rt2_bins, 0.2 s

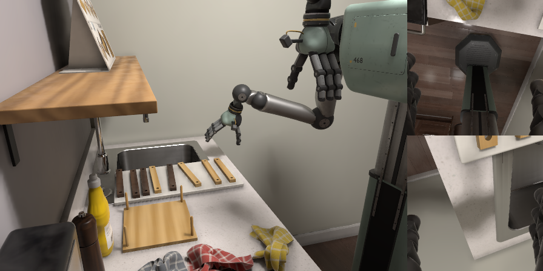R 409 -474 1007, 21 -30 -93, 95 -16 27, 126, tips 0 -75 145, 23 74 147, 0 74 147, -23 74 147. L 406 63 1327, 0 0 -100, 0 -100 0, 126, tips 0 76 145, 23 -74 147, 0 -74 147, -23 -74 147. Base. Camera 898 671 1465, -31 -89 -33, -94 33 -1

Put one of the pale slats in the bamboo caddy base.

0 117 147 124 149 135 115 0 128 128 128 128 128 128 128 128 128 128 128 128 128 128 128 128 128 128 0 128 128 128 128 128 128 128 128 128 128 128 128 128 128 128
